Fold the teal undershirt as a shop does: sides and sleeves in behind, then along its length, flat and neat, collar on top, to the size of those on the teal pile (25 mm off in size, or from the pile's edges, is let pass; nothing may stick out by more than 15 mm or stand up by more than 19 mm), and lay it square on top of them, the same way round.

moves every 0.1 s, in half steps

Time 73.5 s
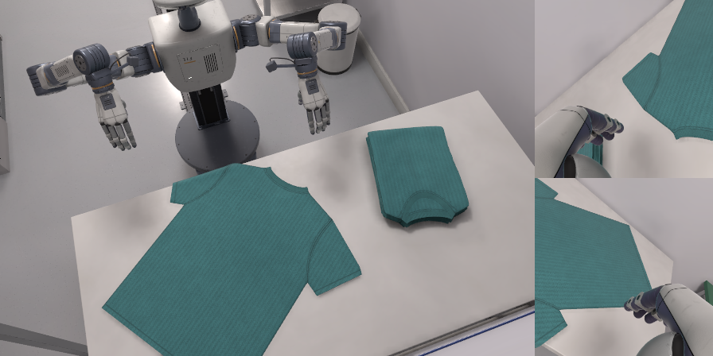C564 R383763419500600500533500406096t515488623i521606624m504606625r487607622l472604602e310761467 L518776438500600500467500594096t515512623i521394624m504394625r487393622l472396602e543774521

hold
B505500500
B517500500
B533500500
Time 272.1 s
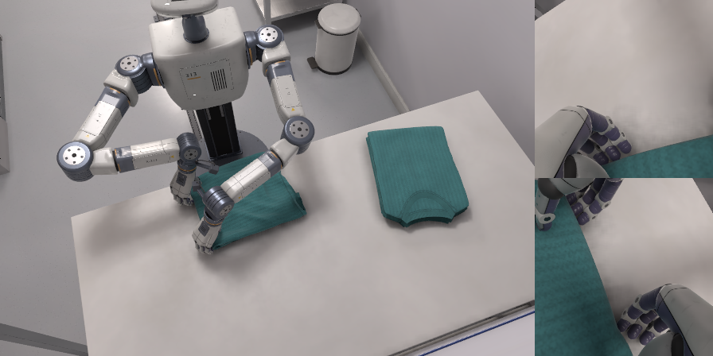C564 R421834399512598518449522417042t514518624i521575625m504575625r488576622l472578609e349767394 L438834360517597516572476565042t515481624i521425625m504425625r488424622l472422609e509780422

hold
Rt500504500i500495500m500495500r500495500l500494500 Lt500496500i500504500m500505500r500505500l500505500
R501504502 L502504500500500498500
R503504505t500504500r500495500l500494500 L503504503t500496500m500505500r500506500l500505500
Rt500504500i500496500m500495500r500495500l501494500 Lt500496500i500503500m500505500r500506500l500505500
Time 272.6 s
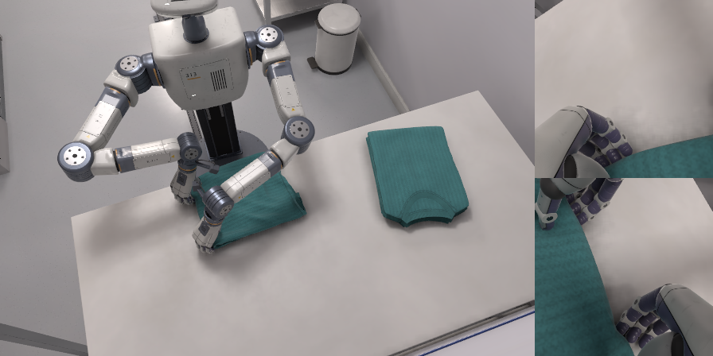C564 R421834399512598518449522417034t515522624i521570625m504570625r488570622l472572609e349767393 L439834361518597516572476565034t515478624i521429625m504430625r488429622l472428609e510780422

R501502504i500496500r500495500l501495500 L503504503i500503500m500505500r500506500l500505500
R501502504t500504500i500495500m500495500r500495500l500495500 L503504503t500496500m500505500r500506500l500505500
R503502505t500504500i500495500m500495500r500494500l500495500 Lt500496500i500503501m500505500r500506500l500505500
Rt500504500i500495500m500495500r500494500l500495500 L504504501t500496500m500505500r500506500l500505500
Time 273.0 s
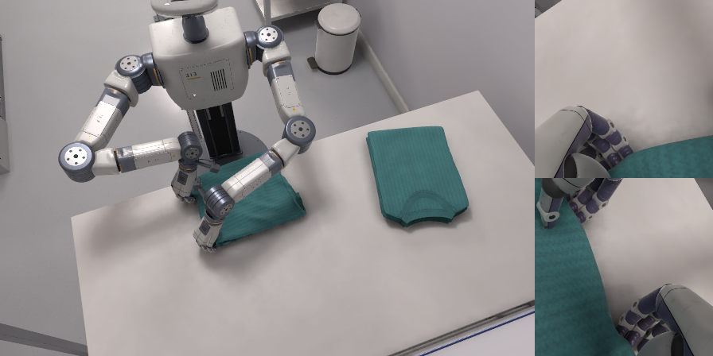C564 R422834400512598518449522417025t515525624i521566625m504564625r488563622l472565609e350767393 L439834361518597516572476565026t515475624i521433625m504436625r488437622l472434609e510780422

R501502502t500505500i500495500m500495500r500494500l500495500 L504504501t500496500i500503500m500505500r500506500l500505500
R501504502t500505500i500494500m500495500r500494500l500495500 L503504503t500495500i500505500m500505500r500506500l500505500
R503504503t499505500i500494500m500495500r500494500l500495500 L503504503t499495500i500505500m500505500r500506499l500505500
R503502505t499506500i500494500m500495500r500494500l500495500 Lt500494500i500504500m500505500r500506499l500505500
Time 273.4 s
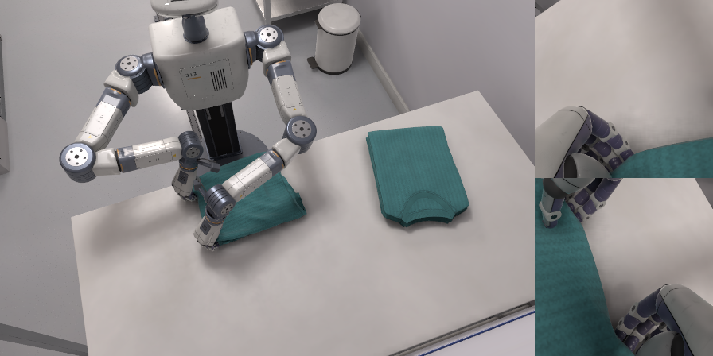C564 R422834401512598518449522417016t515529625i521561626m504558625r488556622l472559609e351767393 L440835362518597516572476565017t515472625i521438625m504442626r488444622l472441609e511780423

Rt499507499i500493499m500495500r500494500l500495500 L504504501t500493500i500505500m500505500r500506500l500505500
R501504502t500507499i500492499m500495500r500494500l500495500 Lt500493500i500505500m500506500l500505500
R501504502t500508499i500492499m500495500r500494499l500495500 L504502501t500494499i500505500m500506499r500505500l501506500
R501504502t499502500i500492499m500494500l500495500 Lt500497499i500506500m500507499r500505499l501506500
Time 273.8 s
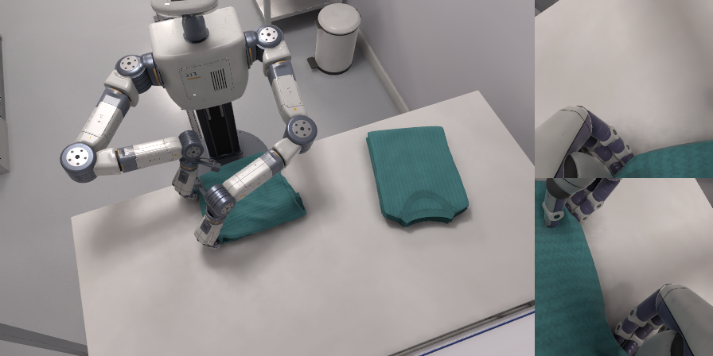C564 R422834401512598518449522417009t516532625i522557627m504554626r487550622l472553609e351767393 L440834362518597516572476565011t515470626i521442626m504446626r488449622l472446609e511780423

Ri499497499m500494500l500496500 L502504499i500506500m500507499
Rt499506499i499495499m500498499 Li500507499m500507499l500503500
Rt500517496i499490497m500497498r500499500 L502504499i500508499
Rt502526491i499485494m501495496 Lt500493499m501503499
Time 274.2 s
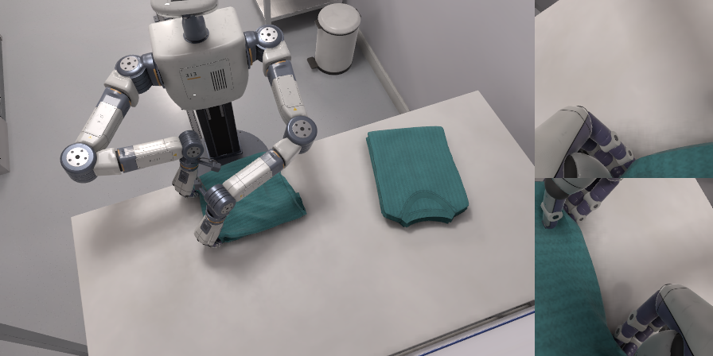C564 R422834401512598518449522417005t516533625i522554627m504551626r487548622l472549609e351767393 L440835362518597516572476565009t515473626i521448626m503451626r488452622l472451610e511780423

Rt502531487i498481492m501491495 Lt501483496i499506498m501505498r500501500
Rt502530488 Lt502473492i498511496m501507496
Lt503466488i498514494m501510495
Ri495483493 Li499515493
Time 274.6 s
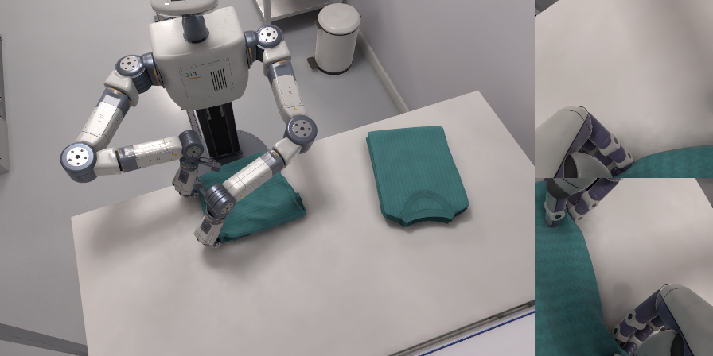C564 R422834402512598518449522417003t516534625i524553626m504552626r487548622l472549609e351767393 L440835362518597516572476565004t514469625i520449626m504451627r487452622l472451609e511780423

Lt504469488i500515493
hold
Rt503529488 Lt503469488i495514494
Li493512495
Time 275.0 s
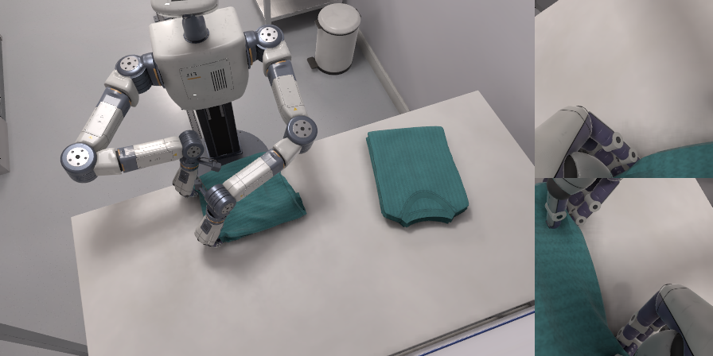C564 R423834401512598518449522417003t515535625i518553626m504552626r487548622l472549609e351767393 L440835362518597516572476565003t516469625i525450626m504451627r487452622l472451609e511780423

hold
Li496515493
L503506497
Li499516493
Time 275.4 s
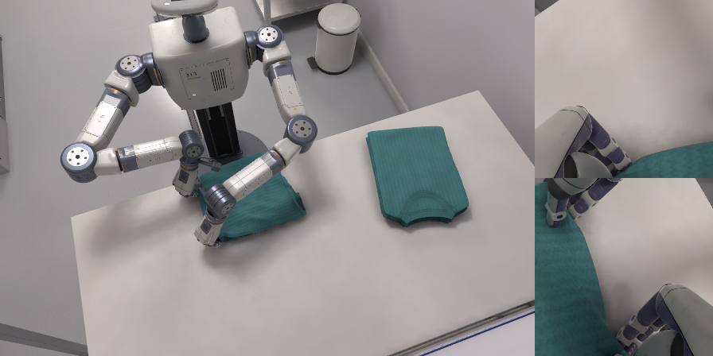C564 R422834401512598518449522417003t515535625i518553626m504552626r487548622l472549609e351767393 L440835362518597516572476565003t515468625i517450625m504451627r487452622l472451609e511780423

Lt503469488
hold
hold
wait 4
R500498500 L502498499
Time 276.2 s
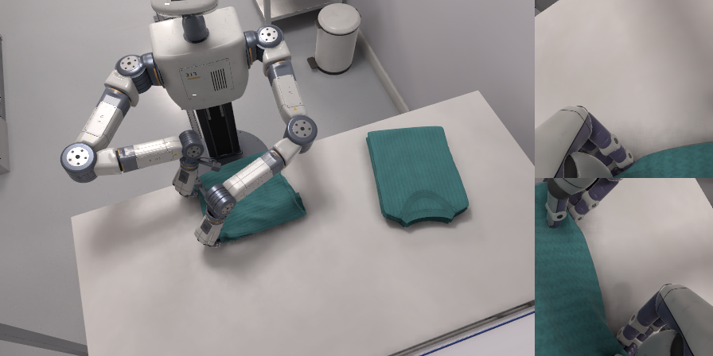C564 R423834401512598518449522417003t515535625i518553626m504552626r487548622l472549609e351767393 L440835362518597516572476565003t516468625i521450626m504451627r487452622l472451609e511780423

R500490500 L502490499
R502480500 L504478499
R503468503 L504468499
R505460503 L506458501
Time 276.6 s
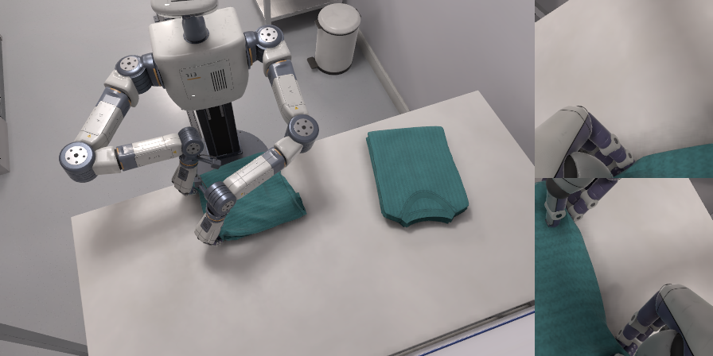C564 R423829402512598518449522417003t515535625i518554626m504552626r487548622l472549609e352765393 L441829362518597516572476565003t516468625i521449626m504451627r487452622l472451609e512779423

R506456501500498500500 L506454501498498501500
R506454501498498501500e511456498 L506452499497498503500
R506454501495498503500e513436499 L508454500497500505500
R508454500495496503500e518434502 L510452500497500505500
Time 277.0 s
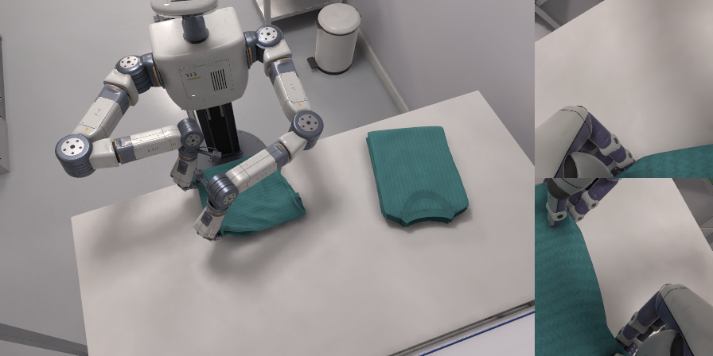C564 R424819402511598516450519416003t515535625i518554626m504552626r487548622l472549609e354756392 L442819362515598514572479566003t516468625i521449626m504451627r487452622l472451609e515774423

R509454498497496503500e513438505 L511452498497498505500
R509452496497498503500e513448505 L509452496497498505500
R507454496497498503500e512448509 L512456495495498503500
R510458494498496501500e509444512 L510458494495498503500
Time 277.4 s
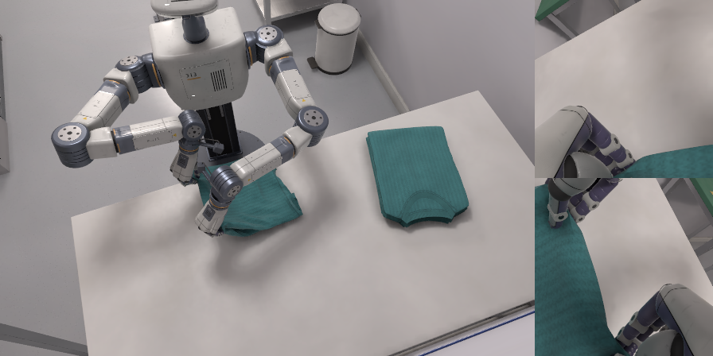C564 R426809401508599514451516414003t515535625i518554626m504552626r487548622l472549609e356744394 L445809362512599511572484568003t516468625i521449626m504451627r487452622l472451609e519770424

R509464496498498501500e508458510 L509464496497500503500
R505472497498498501500e507478506 L507472497499500504500
R503482497498498501500 L505482497
L503492497
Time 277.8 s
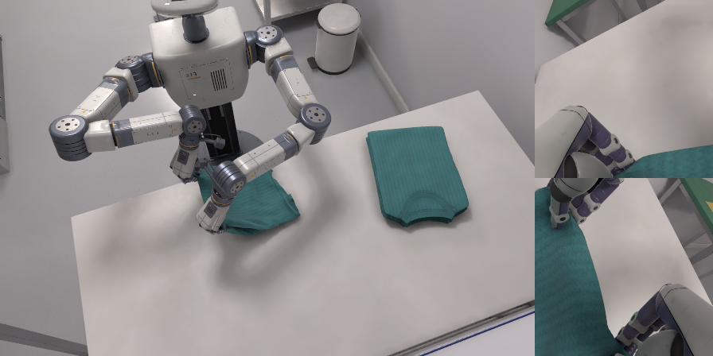C564 R427804400507599512453514413002t515536625i518554626m504552626r487548622l472549609e358738395 L446804361510599510572486568003t516468625i521449626m504451627r487452622l472451609e520768424

R500498500 L502498499498500500500
L500500500
hold
R500500500
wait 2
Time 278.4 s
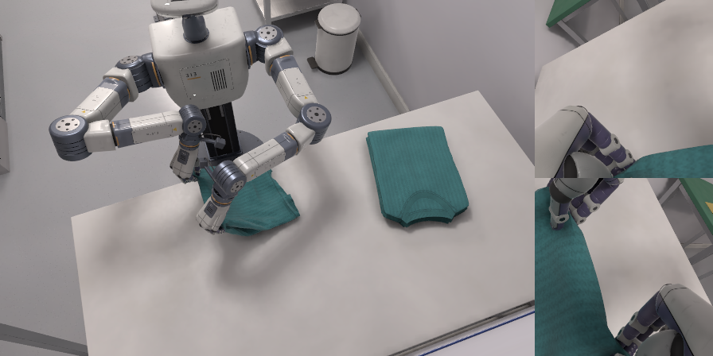C564 R427804400507599512453514413002t515536625i518554626m504552626r487548622l472549609e358738395 L446804361510599509572486568003t516468625i521449626m504451627r487452622l472451609e520768424

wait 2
R500496500 L500496500
R500486500e500486500 L500486500e500482500
R500474500e500472500 L500474500e500468500
R500462502e500460500 L500462500e500460500
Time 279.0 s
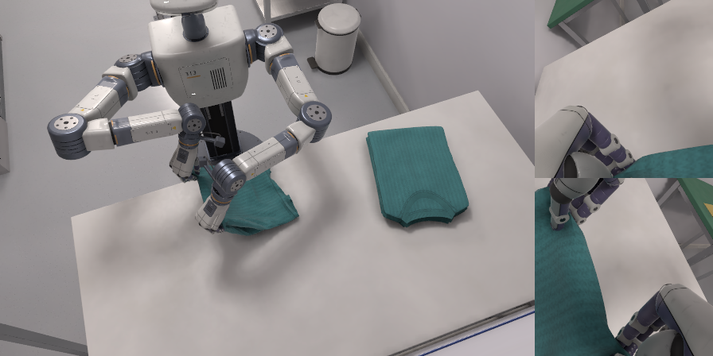C564 R427801400507599512453514413002t515536625i518554626m504552626r487548622l472549609e358734395 L446801361510599509572486568003t516468625i521449626m504451627r487452622l472451609e521764424

R500454502e500456500 L500454500e498456500
R500444502e500450502 L500444500e498450500
R500448500e500450502 L500446500e498450500
R500450500e500452502 L500450500e500452500
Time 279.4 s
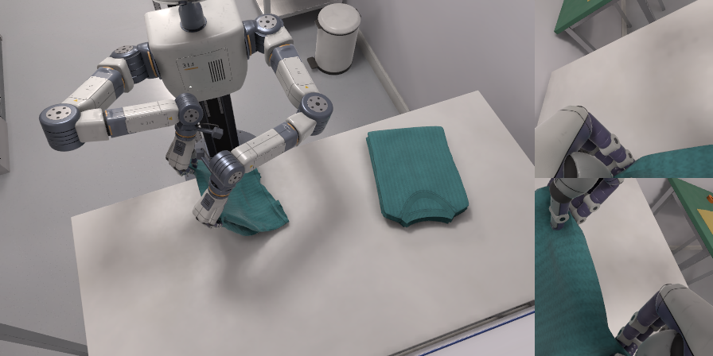C564 R427790400507599512452514413002t515536625i518554626m504552626r487548622l472549609e358724396 L446790361510599509572486568003t516468625i521449626m504451627r487452622l472451609e520754424

R500454500e500456500 L500454500e500456500
R500456500e500458500 L500456500e500456500
R500460500e500458500 L500458500e500458500
R500460500e500458500 L500458498e500458500
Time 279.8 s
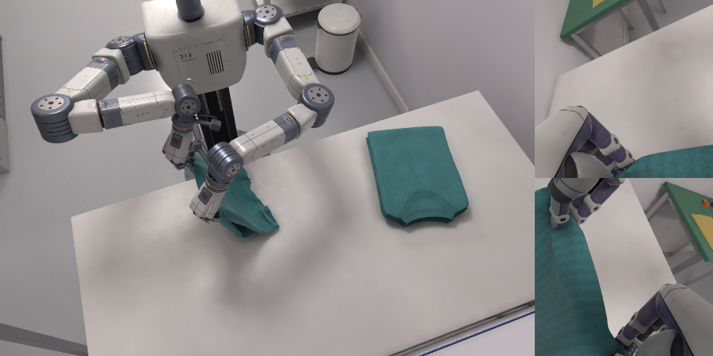C564 R427780400507599513452514413002t515536625i518554626m504552626r487548622l472549609e358715396 L446780361510599509572486568003t516468625i521449626m504451627r487452622l472451609e520745424

R500458500e500458500 L500460498e500458500
R500456502e500458500 L500458500e500458500
R500456502e500458500 L500456500e500458500
R500460500e500458500 L500458500e500458500
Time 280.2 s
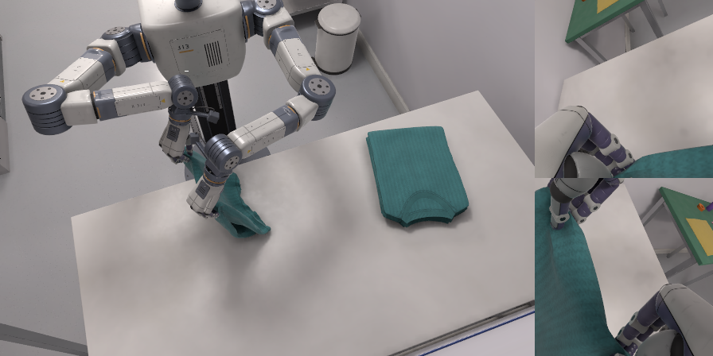C564 R427771400507599512453514413002t515536625i518554626m504552626r487548622l472549609e358705396 L446771361510599509572486568003t516468625i521449626m504451627r487452622l472451609e520735424

R500462500e500460500 L500462500e500458500
R500462500e500460500 L500462500e500460500
R500466500e500462498 L500466500e500462500
R500476500e503470497 L500476500e500470500
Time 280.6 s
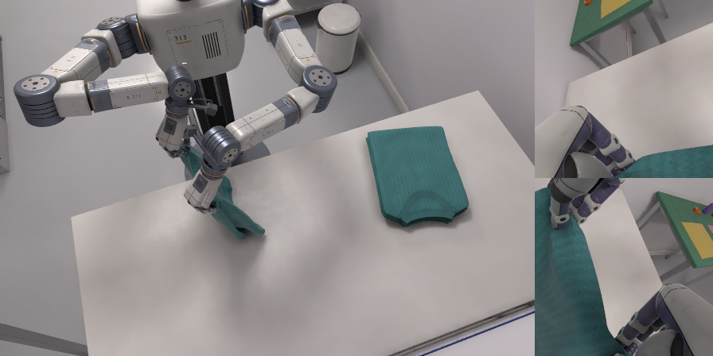C564 R427763400507599512453514413002t515536625i518554626m504552626r487548622l472549609e358697396 L446763361510599509572486568003t516468625i521449626m504451627r487452622l472451609e520727424

R500488502 L502488500
hold
L500500498
hold
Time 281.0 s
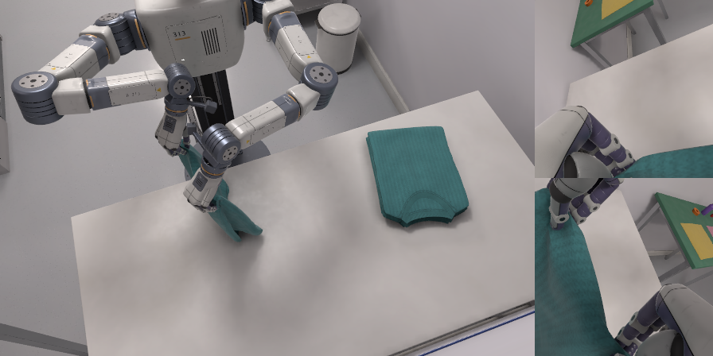C564 R427761400507599512453514413002t515536625i518554626m504552626r487548622l472549609e358695395 L446762361510599509572486568003t516468625i521449626m504451627r487452622l472451609e521725424

hold
hold
hold
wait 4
R502494500e501488504 L502492500
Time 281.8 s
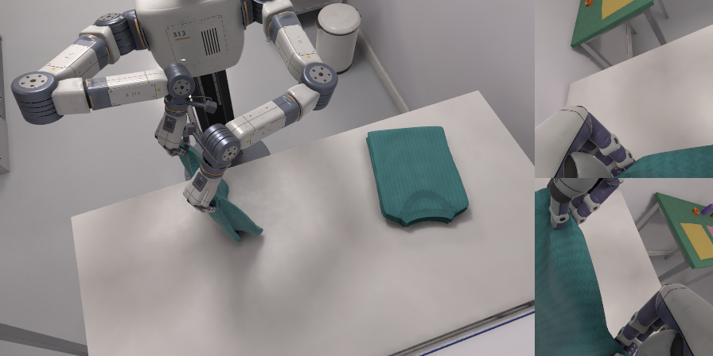C564 R427761400507599512453514413002t515536625i518554626m504552626r487548622l472549609e358695395 L446761361510599509572486568003t516468625i521449626m504451627r487452622l472451609e520725424

R502486499498498501500e504472509 L502484499
R505474495e507460514 L505474497500498502500
R510468494498496501500 L507468496497498503500
R512464493496496501500 L512462495497498503500
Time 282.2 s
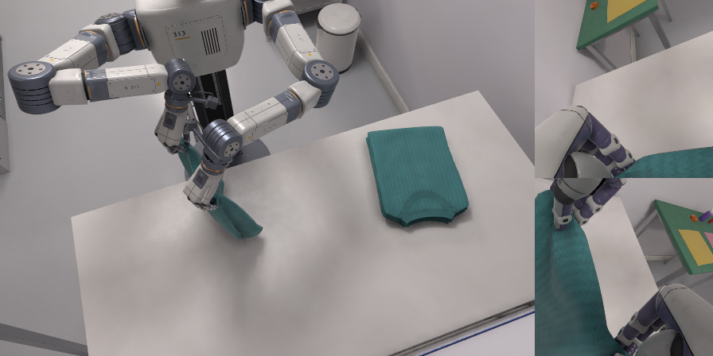C564 R429756399505599511454512412002t516536625i518554626m504552626r487548622l472549609e359689398 L447756360508599508572489569003t516468625i521449626m504451627r487452622l472451609e521723425

R512458491495496503500 L514460493497498503500
R513458489495496503500 L516458493495498503500
R513458489495494503500e508464516 L518458494495496503500
R513460489495492503500e507454524 L520460494497494503500
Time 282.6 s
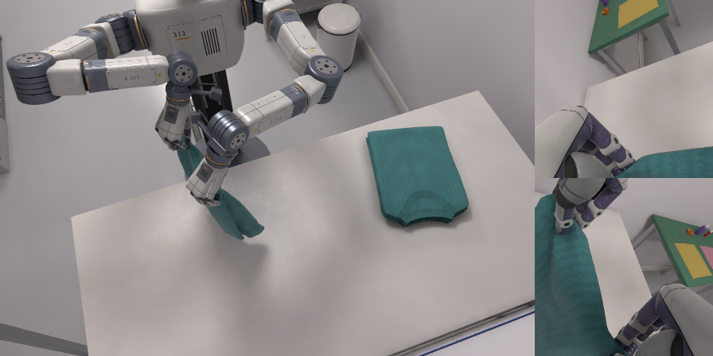C564 R431748396503600508457508410002t516536625i518554626m504552626r487548622l472549609e361683400 L450748359506600506570492571003t516468625i521449626m504451627r487452622l472451609e523720426

R512462491496490501500e503462521 L519462496497492503500
R512464491496488501500 L521462497497490503500
R511464486494488501500 L526464494495488503500
R514464485494488501500 L528466494495488503500
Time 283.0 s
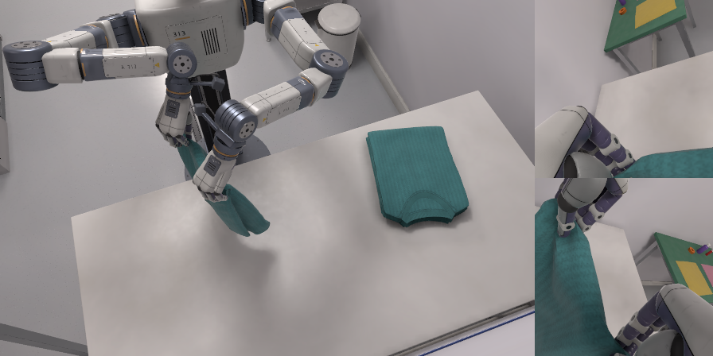C564 R434739393502600503465504406002t516536625i518554626m504552626r487547622l472549609e361677403 L456739357503600503564496576003t516468625i521449626m504451627r487452622l472451609e526716427

R513466487496486501500 L530466497497488503500
R513470489496488501500 L531470497497490503500
R511474490496490501500 L527476498498490501500
R508482494498492501500i502481492 L521482499498492501500
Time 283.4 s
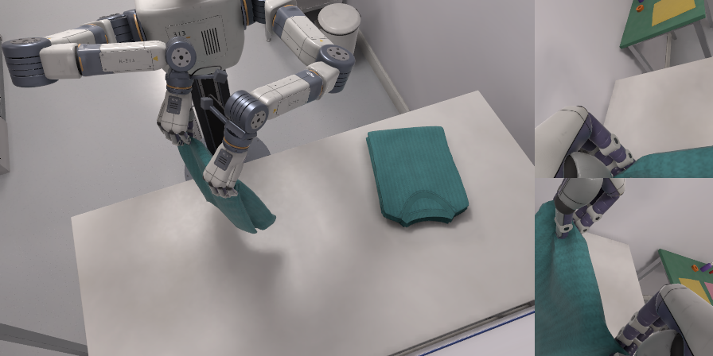C564 R437733391500600501474501403002t516536625i518554626m504552626r487547622l472549609e361675404 L462733357500600501558499581003t515468625i521449626m504450627r487452622l472451609e530714430

R505488495498494501500 L513486499
R503494497 L506494499500498500500
hold
hold
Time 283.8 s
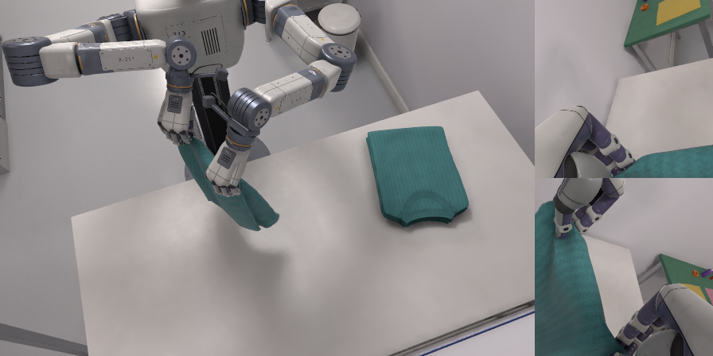C564 R437732390500600500476500403002t516536625i517554626m504552626r487547622l472549609e361675404 L463732357500600501557499582003t515468625i521449626m504450627r487452622l472451609e531714430

R500500500 L500498500
hold
hold
L500500500
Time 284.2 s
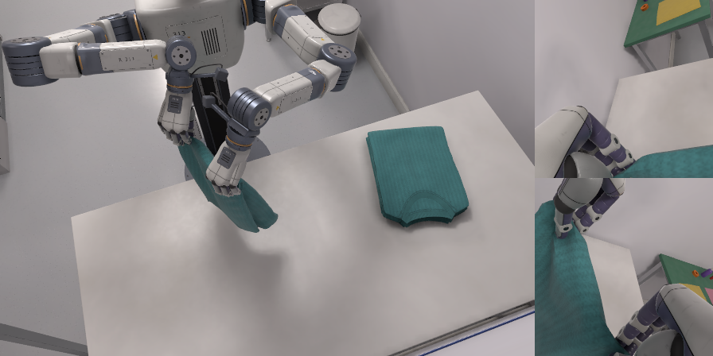C564 R437732390500600500476500403002t516536625i517554626m504552626r487547622l472549609e362675404 L463732357500600501557499582003t515468625i521449626m504450627r487452622l472451609e531713430

hold
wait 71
R504498499498498500500 L508498502498498501500
R509496498496494499500 L516496502495494503500e520494513
R514494495494490501500 L526494502493490504500e527500517
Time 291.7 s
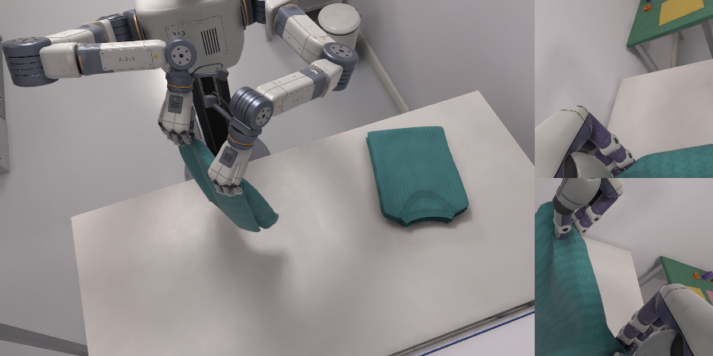C564 R438732390500600499478499403002t517537625i517555626m504552626r487547622l472549609e362675404 L464732357499600499556501583003t515468625i521449626m504450627r487452622l472451609e533713432

R518492492489488502500 L532492503491488504500e530504520
R523492489487486501500 L540494505488486505500e537504525
R525492490485482501500 L544492504486484505500
R526490488485482501500 L546492505486484507500
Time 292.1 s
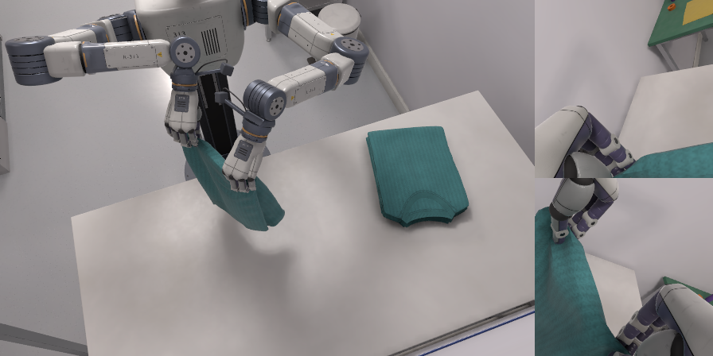C564 R443730387500599490488490401002t517537624i517555627m504552626r487547622l472549609e364674405 L472730357496599490547510588003t515467625i521449626m504450627r487452622l472451609e541714437

R526492488485482501500 L542492504486484507500
R528494486485482501500 L543494502486484507500
R526494486485482501500 L543496502488484505500
R526496484484484500500 L543496502486484505500
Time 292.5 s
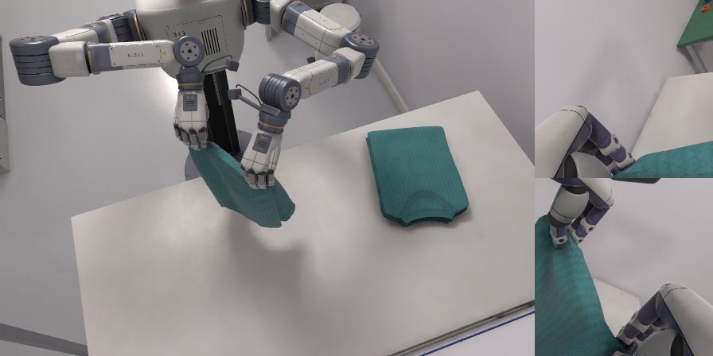C564 R448729385501598481500481402001t517537624i517555627m504552626r487547622l472549609e366674404 L480729358493598481537520591003t515467625i521449626m504450627r487452622l472451609e549717444

R526496484484484498500e508496500 L541496501485484505500
R526498486484484496500 L541498501485486505500
R526496486484484496500 L541498501485486503500
R526498484484484496500 L539498501485486503500
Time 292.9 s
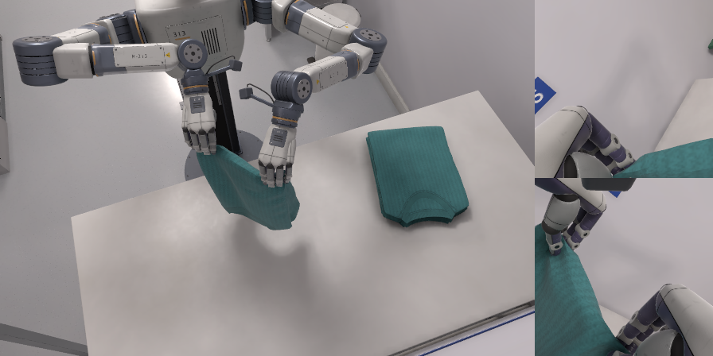C564 R455728380505595469513468406001t518538624i517555627m504552626r487547622l472549609e368674404 L490728358493594468524533591003t515467625i521449626m504450627r487452622l472451609e555720451

R527498482482484496500 L539498499483486502500
R527500482482484496500 L539498499483486502500
R527498482484484496500 L539498501485484503500
R525498481484484496500 L537500501485484503500
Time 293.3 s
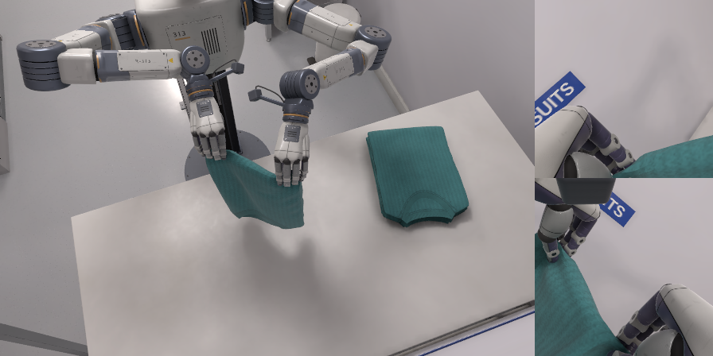C564 R461727376512590459523457413001t518538624i517555627m504552626r487547622l472549609e369676402 L499727357495590456513544589003t515467625i521449626m504450627r487452622l472451609e559723457

R525500479485484494500 L535500498483486502500
R525500481485486494500e501508494 L531500497485488503500
R521500482486488497500e503506497 L530500497487488503500
R515500487490490498500e501506496 L521502499491490502500
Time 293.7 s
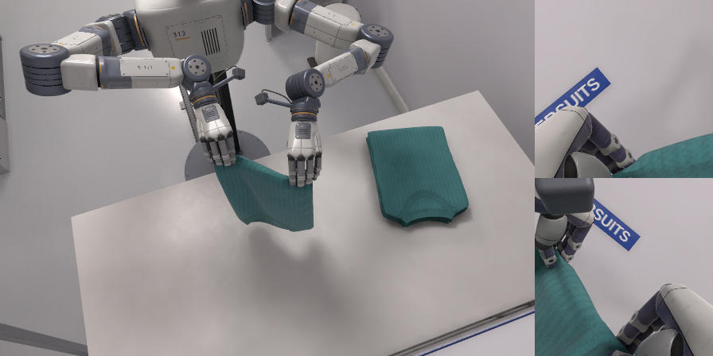C564 R467727371519585451531447421000t518538624i517555627m504552626r487547622l472549609e370678401 L506727356498584446504554584003t515467625i521449626m504450627r487452622l472451609e562727461

R510500492494494499500 L515500499494494501500
R505498497496496499500
hold
hold
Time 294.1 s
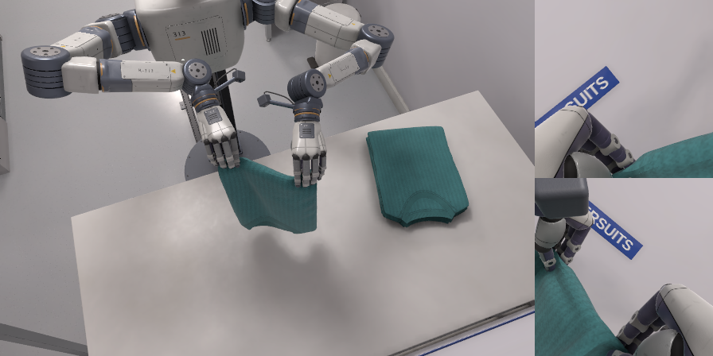C564 R468727370522583449533445424000t518538624i517555627m504552626r487547622l472549609e370679400 L508727356499583444501556583003t515467625i521449626m504450627r487452622l472451609e562728462

hold
hold
hold
hold
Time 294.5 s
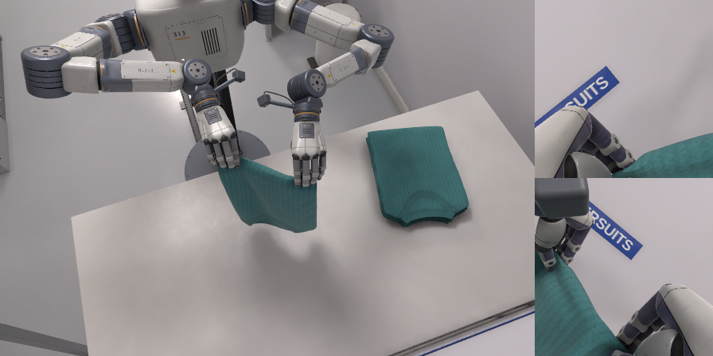C564 R468727370522583449533445424000t518538624i517555627m504552626r487547622l472549609e370679400 L508727356499583444501556583003t515467625i521449626m504450627r487452622l472451609e562728462

B500500503
B500500512
B500500527
B500500543
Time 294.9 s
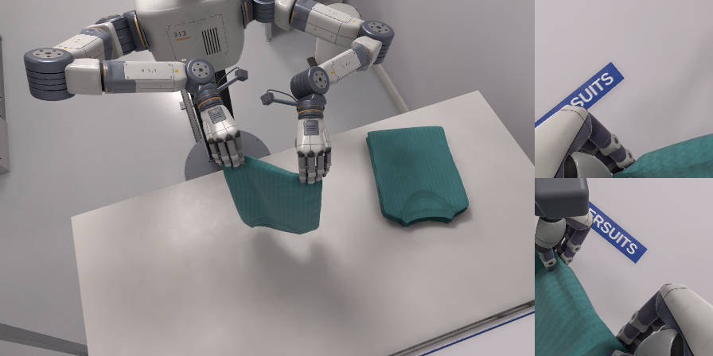C564 R471727371523583450535445424000t518538624i517555627m504552626r487547622l472549609e374679398 L511727358501583444500556583003t515467625i521449626m504450627r487452622l472451609e564728467

B500500556
B500500565
B500500568
B500500569
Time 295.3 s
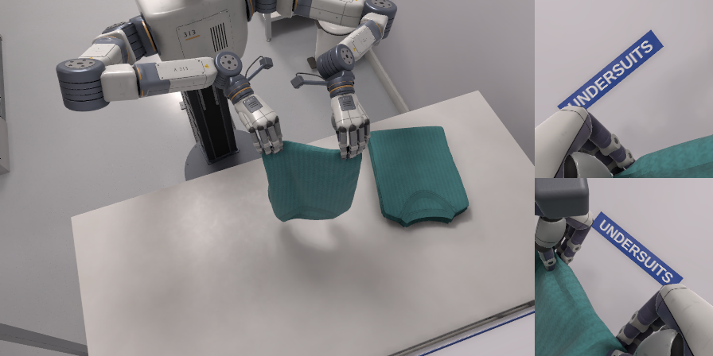C564 R497727382532583455549445433000t519538624i517555627m504551626r487547622l472549609e395679390 L539727377512583445483556581003t515467625i521449626m504450627r487452622l472451609e568728493

R498498500500500498500 B500500565
B500500556
R498500500 B500500545
B500500531
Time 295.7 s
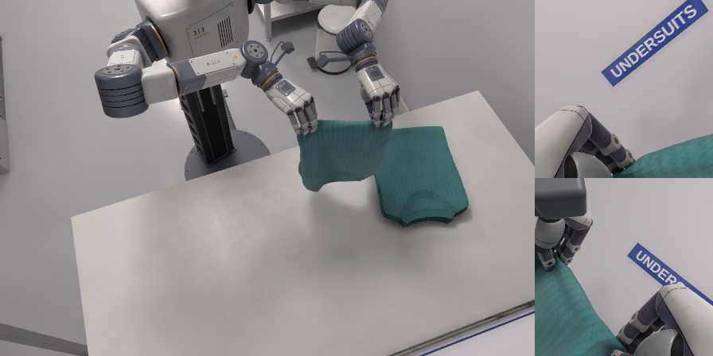C564 R518727396540583461560445442000t519538624i517555627m504551626r487547622l472549609e415679386 L560727399521583448469556577003t514467625i521449626m504450627r487452622l472451609e568728517

B500500515
hold
hold
hold
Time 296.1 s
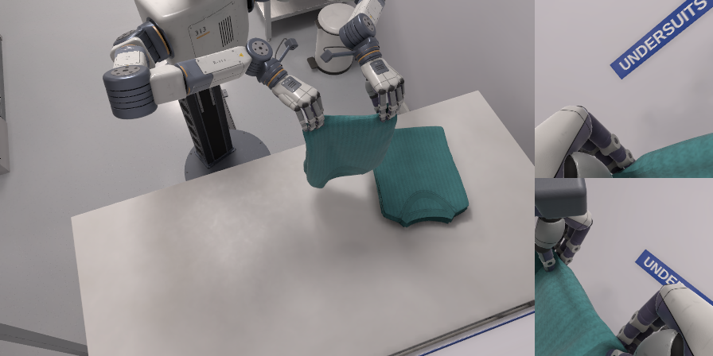C564 R520727398541583463561444444000t519538624i517555627m504551626r487547621l472549609e418679385 L562727402522583449467556576003t514467625i521449626m504450627r487452622l472451609e568728521

hold
hold
hold
hold
